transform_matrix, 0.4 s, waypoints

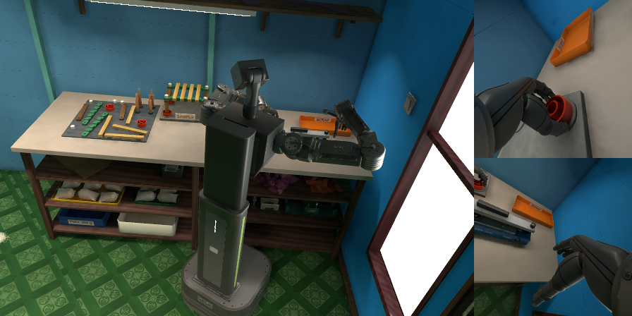R 451 -302 275, 0 0 -100, 100 0 0, 81, tips 13 -10 103, 18 89 104, 3 90 105, -11 90 102, -24 88 86. L 711 159 40, 16 -4 -99, -92 35 -16, 50, tips 13 -8 105, 17 -71 105, 3 -71 105, -11 -66 103, -24 -67 91. Base. Camera -1134 -584 1184, 71 37 -59, 52 -85 8
right matrix: 0.001 1.000 -0.002 0.451 1.000 -0.001 0.000 -0.302 0.000 -0.002 -1.000 0.275; gripper: 0.081; thumb: 0.013 -0.010 0.103; index: 0.018 0.089 0.104; middle: 0.003 0.090 0.105; ring: -0.011 0.090 0.102; little: -0.024 0.088 0.086
left matrix: -0.351 -0.923 0.157 0.711 -0.936 0.349 -0.041 0.159 -0.017 -0.162 -0.987 0.040; gripper: 0.050; thumb: 0.013 -0.008 0.105; index: 0.017 -0.071 0.105; middle: 0.003 -0.071 0.105; ring: -0.011 -0.066 0.103; little: -0.024 -0.067 0.091
base: 0.000 0.000 0.000

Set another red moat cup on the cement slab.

right matrix: 0.001 1.000 -0.003 0.451 1.000 -0.001 0.000 -0.302 0.000 -0.003 -1.000 0.275
left matrix: -0.351 -0.923 0.157 0.710 -0.936 0.349 -0.040 0.159 -0.018 -0.162 -0.987 0.039; gripper: 0.049; ring: -0.011 -0.066 0.102; little: -0.023 -0.068 0.091
